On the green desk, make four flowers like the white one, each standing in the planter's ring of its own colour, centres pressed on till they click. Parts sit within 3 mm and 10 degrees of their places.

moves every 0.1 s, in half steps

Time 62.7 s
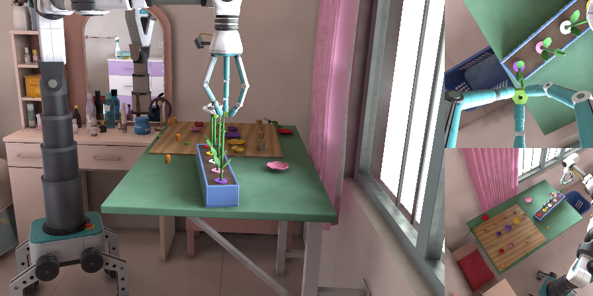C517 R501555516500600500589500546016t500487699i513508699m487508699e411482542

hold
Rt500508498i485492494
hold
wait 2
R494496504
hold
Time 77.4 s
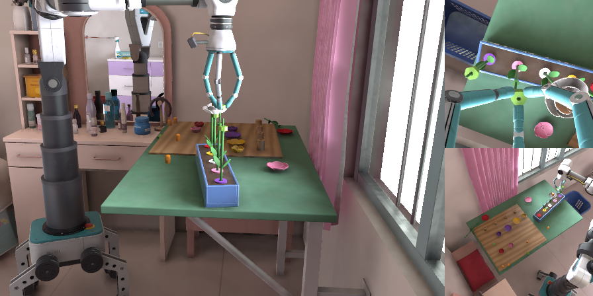C517 R498555539501600501514499599016t500487699i511507699m486508699e404483538

hold
hold
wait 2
R494498498t499508497m516493494
R492498495
R491502493
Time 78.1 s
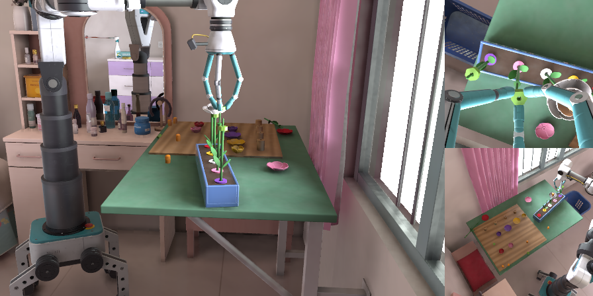C517 R498555539501600501514499599016t500487698i511507699m486508699e404483538

R492504495
R494508496
R494510500
R496512500
R496512502t499507498
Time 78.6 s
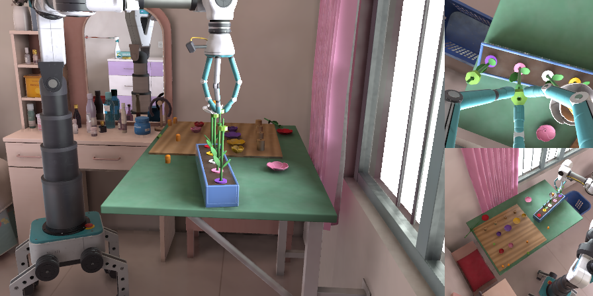C517 R498557538501600501514499599016t500487698i511507699m486508699e403483537

R496512502
R496512502
R498512502
R498512502
R498512502
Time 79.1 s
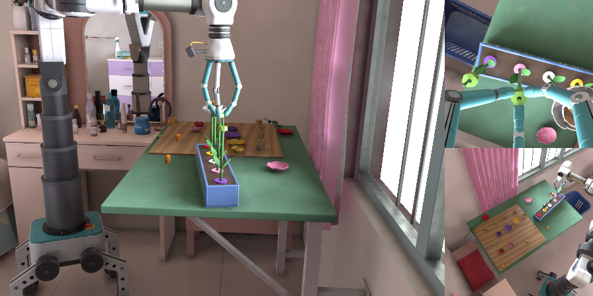C517 R498560538501600501514499599016t500487698i511507699m486508699e403484537

R496512502
R496512502
R496512502
R496512502
R496512502
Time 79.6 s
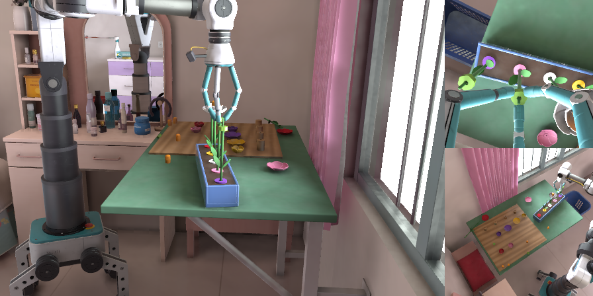C517 R498563538501600501514499599016t500487698i511507699m486508699e403484537

R496512502
R496512502
hold
R496496502
hold
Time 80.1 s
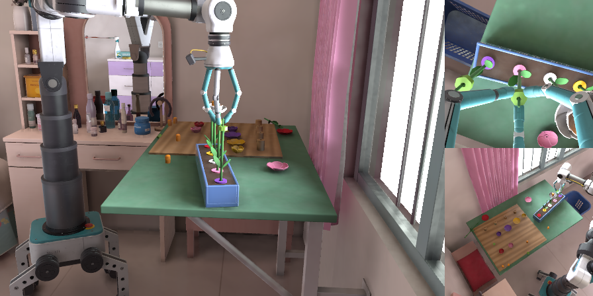C517 R497565538501600501514499599015t500487698i511507699m486508699e404484537

R498496500
hold
hold
hold
R496496502500498500500t499505499i490496497m511494496
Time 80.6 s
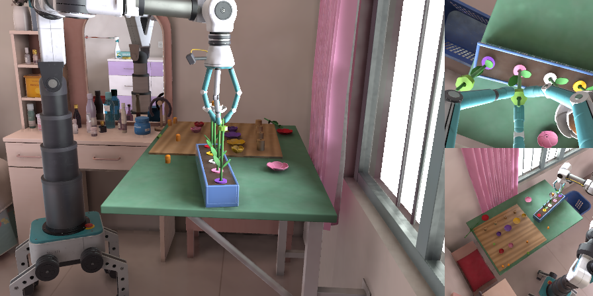C517 R498565538501600501514499599016t500487698i511507699m486508699e404484537

R496496502500496500500t500501500i497499499m503498499
Rt500499500i501500500m499500500
Ri501501500m499501500
Rt500498500i501501500m499501500
Rt500498500i502501500m498501500
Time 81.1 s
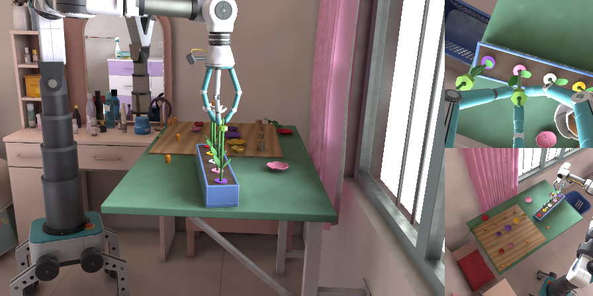C517 R498564538501600501512499599020t500485699i513508700m484509699e404484537

hold
Rt500498500i503502500m499501500
R496494500t500498500
R496476500i502501500
R498454502t500498500
R503428514500498498500i501500500
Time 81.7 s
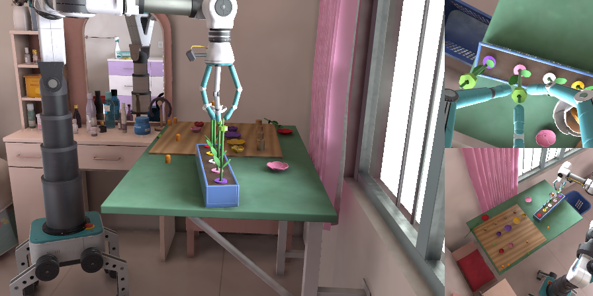C517 R498561538501600501512499599026t500481699i517510700m483510699e403484537

R510408529500494498500
R516392559500486498500t500500501
R519386591500476496500
R515392621498460494500
R509406644497446490500t500497500i502501500m498501500
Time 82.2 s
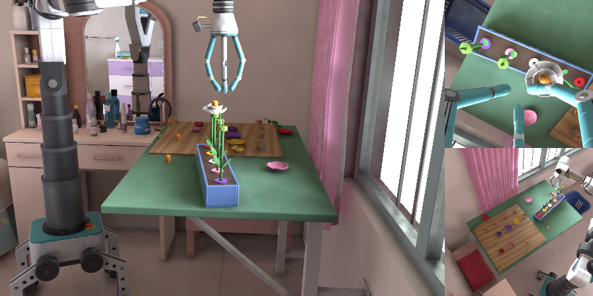C517 R501542552504600501498499600027t500480700i517510700m483510699e407483539

R498428657495434488500
R488448663493426486500i502501500
R480468666491418487500
R474484666491414487500
R468496665489412487500e519500511
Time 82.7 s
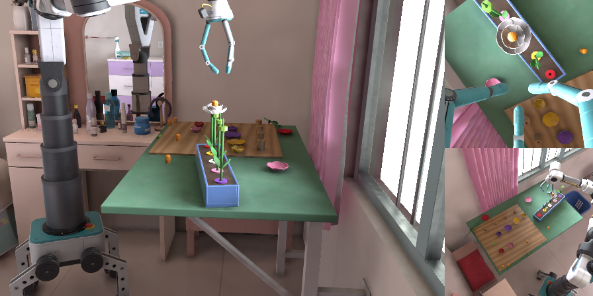C517 R500534582513599499449507586032t500477700i519511700m481511699e410483542

R464506663487410485500
R459514657485410485500
R455522656483408485500
R453532654481408485500
R451536652479408486500
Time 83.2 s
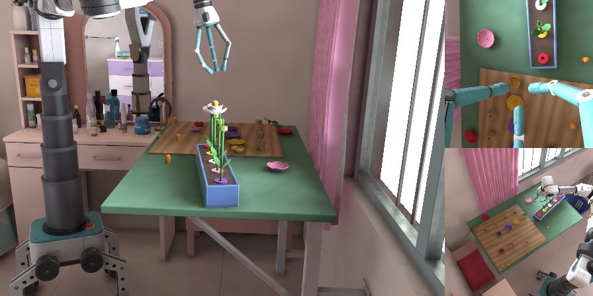C517 R494538612523597498411522541032t500477700i519511700m481511699e416484546

R447540648477410486500
R443546647475410486500e545520543
R440550643473410486500
R440554641471410486500
R436556637469410484500
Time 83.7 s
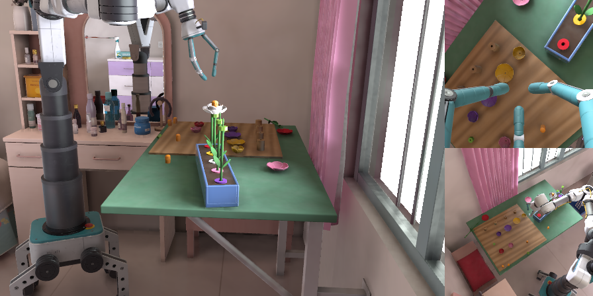C517 R486546637532595498406532486032t500477700i519511700m481511699e426488556

R434560633467410484500
R429566630465412485500
R427568628463412485500
R425574624461414485500
R420578618459414485500
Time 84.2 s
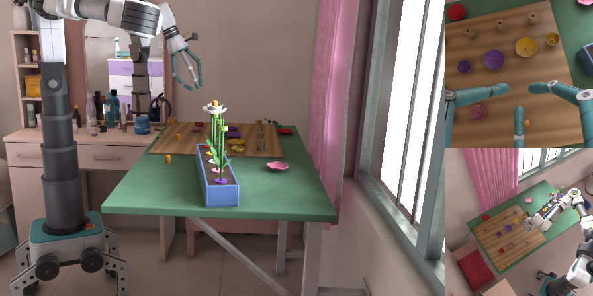C517 R473560664544590498440527425032t500477700i519511700m481511699e438497573

R416582612457416487500
R409586605455418487500e539542619
R403590597453420487500
R398594588453422485500
R389602572453424485500
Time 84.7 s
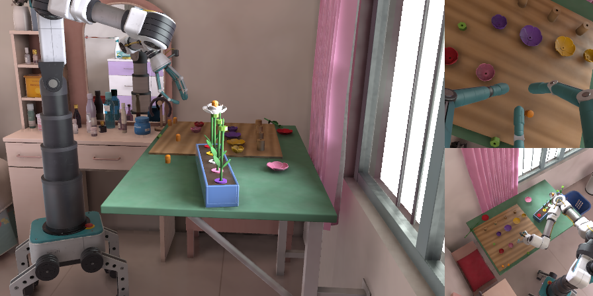C517 R456577684553585497490502401032t500477700i519511700m481511699e446506598

R382606557455428487500e509538628
R374610529457436489500e503532620
R372606505463446491500e494536605
R380596479471460494500
R395580462482474495500
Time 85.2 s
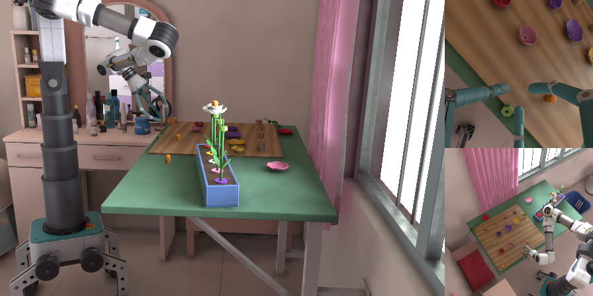C517 R434597687560580497526477406032t500477700i519511700m481511699e446514621

R419558456490484499500
R441540460494492498500
R464522475
R481510487
hold
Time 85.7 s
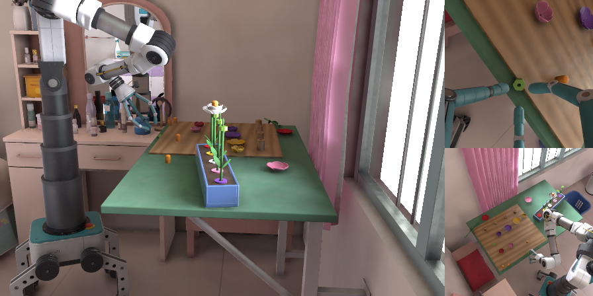C517 R424604681561579497531473409032t500477700i519511700m481511699e443521624

hold
hold
R510512501494494498500
R522524502488488495500
R534538503486486495500
R538544501490488495500t500502500i499499500m501499500
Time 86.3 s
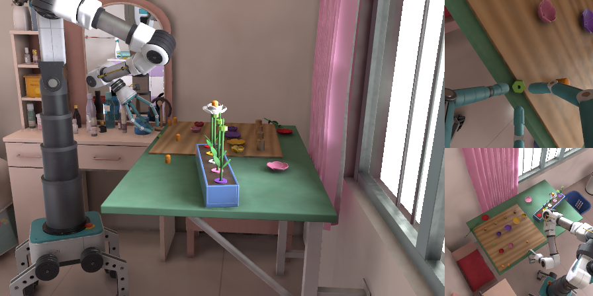C517 R426606681562579497534470411032t500477700i519511700m481511699e443520625

R536542501t500505499i494497499m505497499
R530534500t500502500i499499500m501499500
R518522499
hold
hold
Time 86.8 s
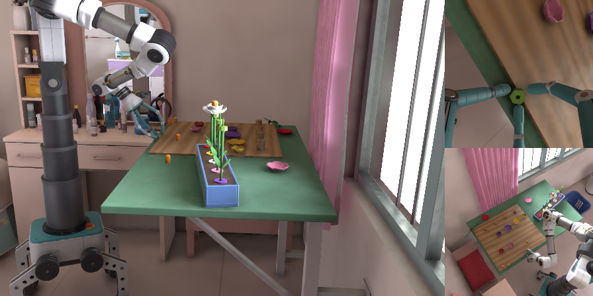C517 R433614681563577496537466413028t500480700i518510700m482510699e444520624

Rt500503500i497499500m502499500
Rt500505500i495498500m504498500
Rt500505500i495497500
R498498502t500505500i496497500m504498500
Rt500501500i499499500m504498500
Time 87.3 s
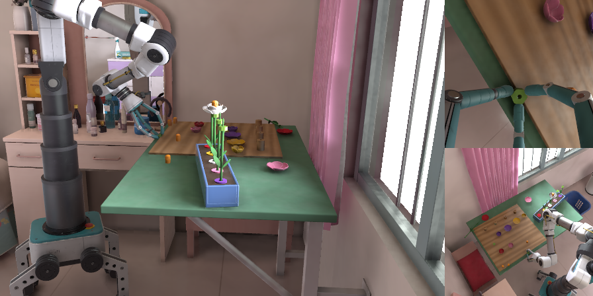C517 R433614681563577496537466413020t500484700i514508700m485508699e444520624

Rt500503499i497498499m502499499
Rt500507497i491495496m507496497
Rt500509497i489493495m509495496
hold
Rt500507498m509495497
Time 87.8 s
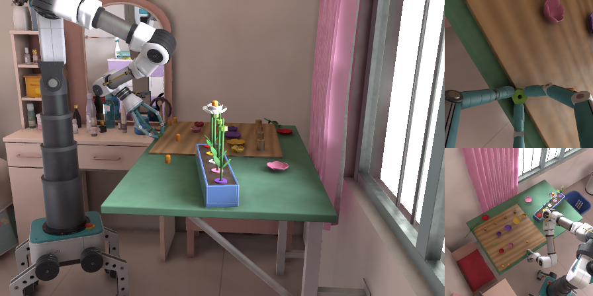C517 R433614681563577496537466413016t500486699i513508699m487508699e444520624

hold
hold
R498478500
R502458502
R523438510i492496498
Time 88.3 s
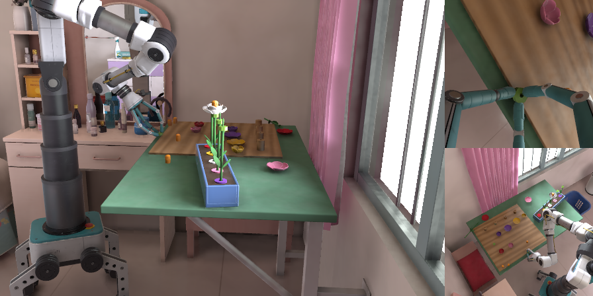C517 R433611681563577497537466413013t500488699i511506698m488506698e444519624

R549426518500504500500
R582410522506510502500i491495497m508496497
R607396516512516505500t500506498i490494496e525410430
R622382499521526508500e518406396
R629376478527536510500m509496497e509406373
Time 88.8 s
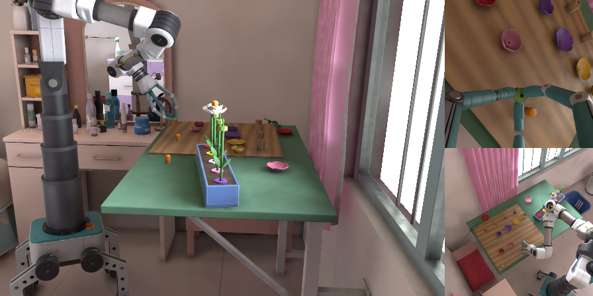C517 R450593683561579496529473408012t500488698i511507699m489507698e449505615

R623376457533546514500i489494496
R618380437539554513500m509495497
R608386420541562515500t500506498i489494495
R601392406543568517500i488493495m510495497
R593398395542574519500t500507498
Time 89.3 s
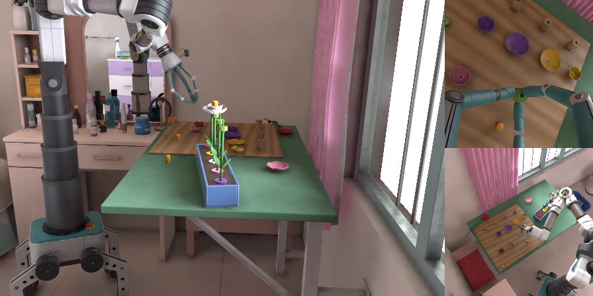C517 R472572670550586496493499400012t500488698i511506699m489507698e445490587

R586404385542578519500
R577412378540580519500i487493494m510495496
R569418375538582519500m511495496
R565424369536586519500
R558430365534588522500
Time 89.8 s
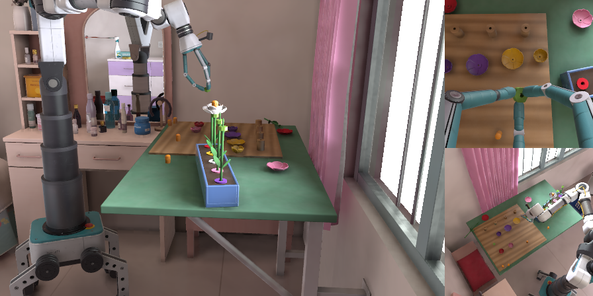C517 R486557646536593496442519421012t500489698i511507699m489507698e433482564

R554436362532590522500
R548442358528592522500
R542448357524592522500
R537456355522594522500
R531464351518596523500
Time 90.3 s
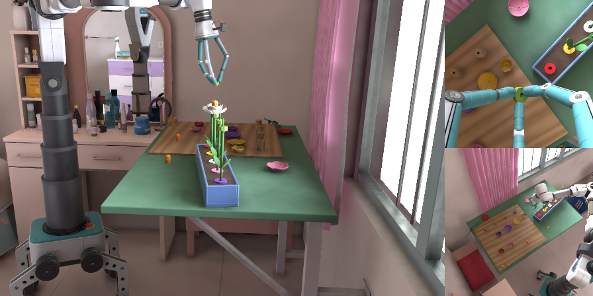C517 R493548621521598497408519467012t500489698i511507699m489507698e422480551

R525472350514596521500
R515484348510596521500
R507498353508594521500
R492520370505584520500
R480538393501570516500
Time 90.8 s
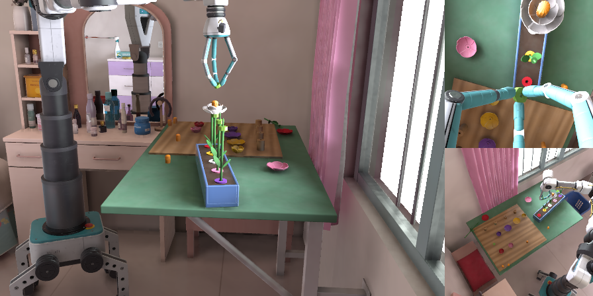C517 R496546592504600497404505529012t500489698i511506699m489507698e415480545

R471546428499548510500
R471544458498530506500
R479530484
R486516495
hold
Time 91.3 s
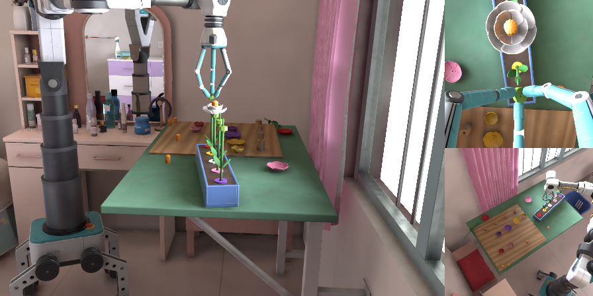C517 R491554583498600497413500550012t500489698i511507699m489507698e411481542

Ri486494494
hold
hold
R498498502497498508500t500506499i487494495m510496497
R500498502492498521500t500505499i488495495m509496497
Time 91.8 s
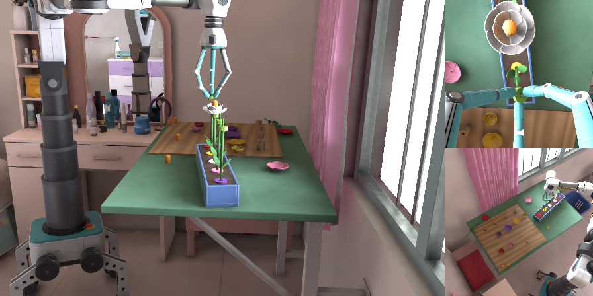C517 R491554583497600496413499549012t500489699i511507699m489507698e411481542

R504500504487498535500t500504499i489495496m508497498
R508502503481498546500m507497498
R508502503480498552500t500503499i490496496
R506502504480496552500
R502500504483496543500
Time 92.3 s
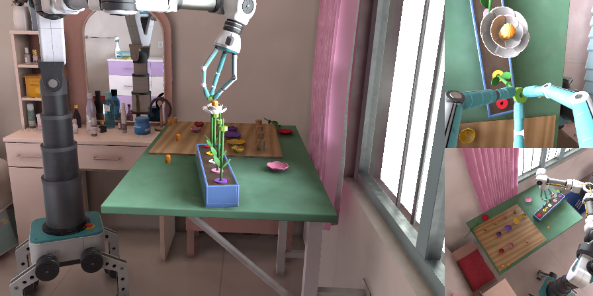C517 R491555582467593485416478549013t500488699i511507699m489507699e427482556

R500500504486498533500e562482578
R496498502492498521500i491496496m507498498
hold
hold
hold
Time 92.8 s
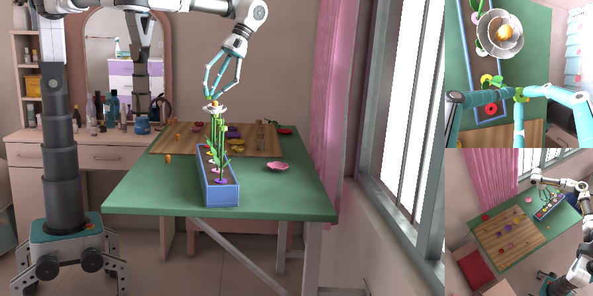C517 R490554582456588481418470549013t500488699i511507699m489507699e434479566

hold
hold
R508500497
R514504493
R516510493
R510512495
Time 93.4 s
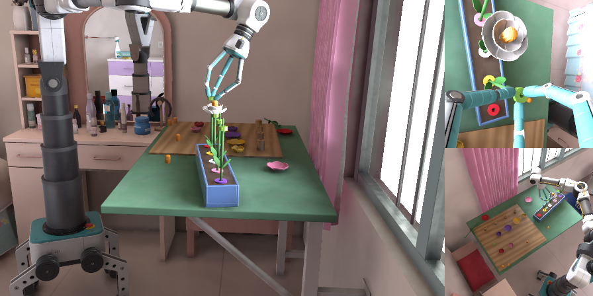C517 R492555581456588481418470549013t500488699i511507699m489507699e436480567

R502514498
R498512500
hold
hold
hold
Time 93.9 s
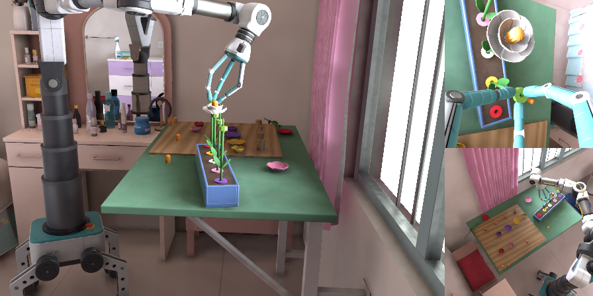C517 R493558581456588481418470549013t500488699i511507699m489507699e436481568

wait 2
R496502502
R496506502
R496510502
R496510500
R496510500
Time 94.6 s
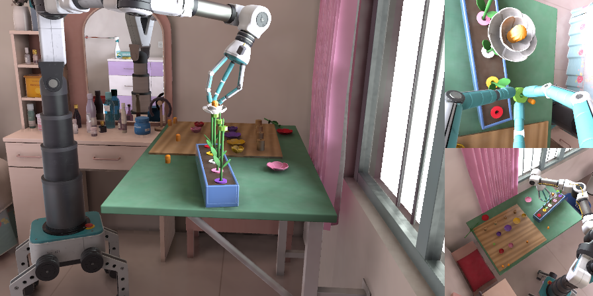C517 R493560581457588481418471549013t500488699i511507699m489507699e436481568

R496512500
R496512500
R496512502
R494510502
R494510502
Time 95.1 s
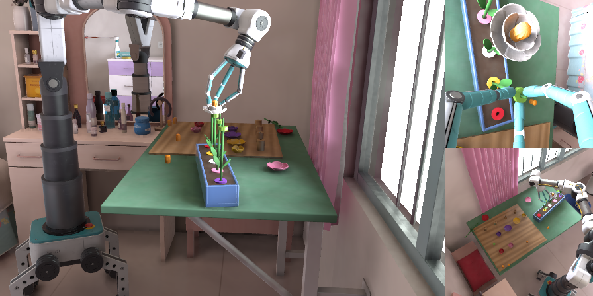C517 R493563581457588481418471549013t500488699i511507699m489507699e436483569

R494510502
R496512500
R496512500
R496512502
R496496502
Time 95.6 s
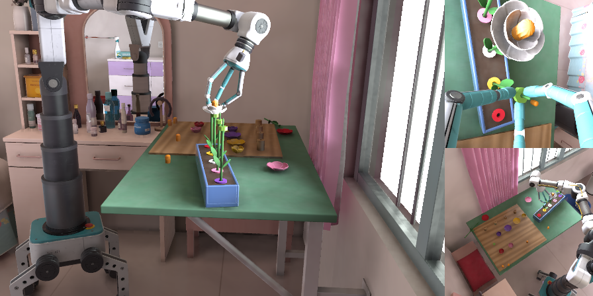C517 R493565581457588480418471550013t500489699i512508699m489508699e436483569

hold
hold
hold
hold
hold
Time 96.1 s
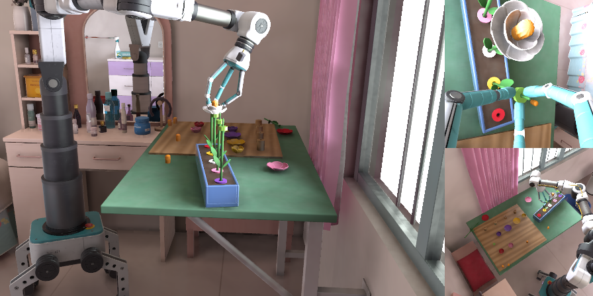C517 R493564581457588481418471549013t500489699i511508699m489507699e436483569

hold
R496496502500498500500t500502500i492496498m505497498
R496496502502498500500t500501500i497499499m502499499
Rt500500499i501500500m500501500
R496496500502498500500t500499500i501501500m499501500
Rt500498500i502501500m498501500
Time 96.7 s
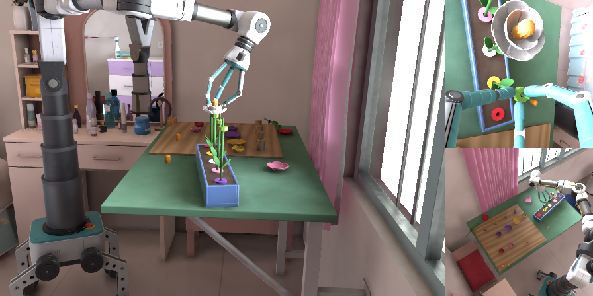C517 R493564581457588481418470548015t500488699i512508699m488508699e436483568

Rt500497500i502501500m498501500
Rt500494500i504502500m496502500
Rt500491500i506503500m494503500
Rm494503501
hold
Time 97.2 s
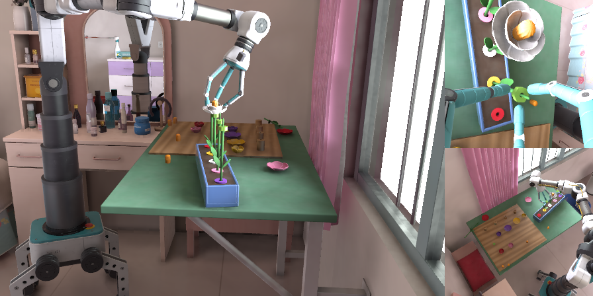C517 R493564580457588481418470548030t500478699i518511699m482511699e436483568

Ri502501501
Rm499500500
Rt500499501
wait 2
R496478502
R496458502
R497438508500498500500
